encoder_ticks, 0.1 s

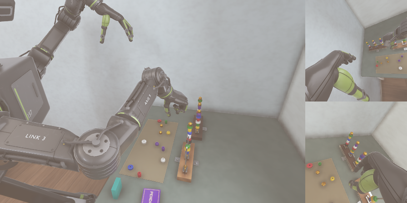R joints 77 22 -66 81 55 -73 48, 616 -37 155, -2 18 -98, 99 17 1, 14, tips 15 26 125, 15 67 125, 7 44 74, -10 40 66, -21 39 59. L joints 137 39 -89 101 -81 96 -118, 425 142 438, 0 0 -100, -100 0 0, 96, tips 15 12 123, 21 -106 124, 4 -106 125, -13 -107 122, -28 -104 102. Torso joints 371. Base. Camera 393 -632 544, 19 86 -47, 97 -24 -4
2921,2299,1300,2968,2669,1221,2589,14,15,26,125,15,67,125,7,44,74,-10,40,66,-21,39,59,3609,2495,1035,3199,1128,3137,710,96,15,12,123,21,-106,124,4,-106,125,-13,-107,122,-28,-104,102,371,0,0,2048

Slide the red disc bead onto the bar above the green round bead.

2914,2216,1280,2931,2621,1220,2637,14,15,26,125,15,67,125,7,44,74,-10,40,66,-21,39,59,3609,2496,1035,3199,1128,3137,710,96,15,12,123,21,-106,124,4,-106,125,-13,-107,122,-28,-104,102,371,0,0,2048
